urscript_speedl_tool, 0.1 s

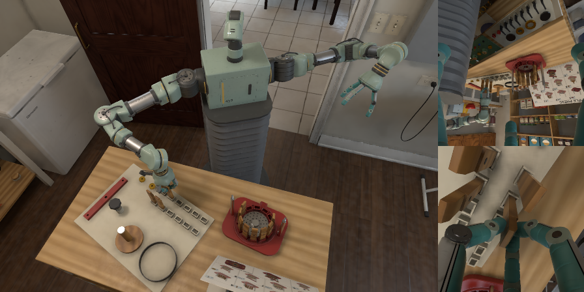R -278 1158 604, 0 100 0, 58 0 81, 6, tips 0 -15 147, 6 6 143, -8 7 145. L 538 916 865, -49 82 -31, 81 29 -51, 142, tips 0 82 147, 71 -41 147, -71 -41 147. Base. Camera 1279, -3 81 58, 100 4 0

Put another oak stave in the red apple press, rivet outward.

speedl(in_tool([0.002, 0.001, -0.049, 0.00, 0.00, 0.00]), a=5) # right
rq_move(255) # right
set_thumb([0.000, 0.010, -0.010]) # right
set_index([0.000, -0.011, 0.000]) # right
set_middle([0.004, -0.015, -0.009]) # right
speedl(in_tool([0.000, 0.000, 0.000, 0.00, 0.00, 0.00]), a=5) # left
rq_move(0) # left
set_thumb([0.000, 0.000, 0.000]) # left
set_index([0.000, 0.000, 0.000]) # left
set_middle([0.000, 0.000, 0.000]) # left
set_base([0.000, 0.000, 0.00])
